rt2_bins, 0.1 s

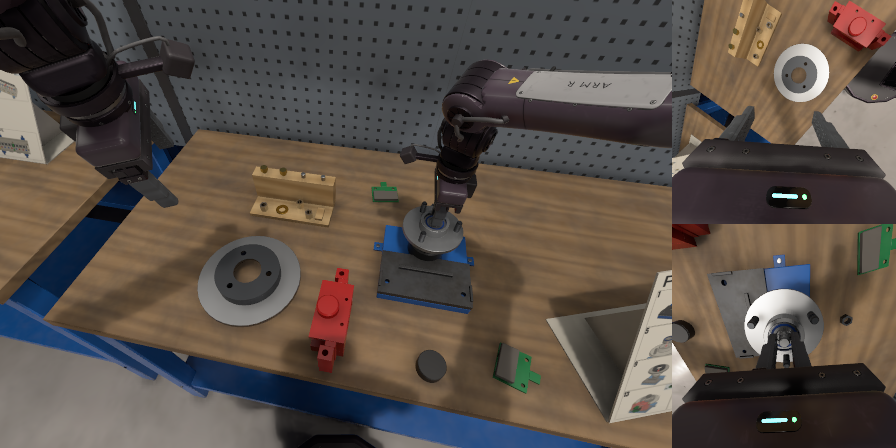R 571 -216 146, 0 0 -100, 98 -20 0, 19. L 455 228 377, 30 -1 -95, -93 -25 -29, 84. Base. Head 0 50. Camera 133 0 653, 64 0 -77, 0 -100 0

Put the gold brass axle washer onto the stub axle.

0 127 127 141 128 128 128 211 140 124 118 122 125 135 131 128 128 128 128 128
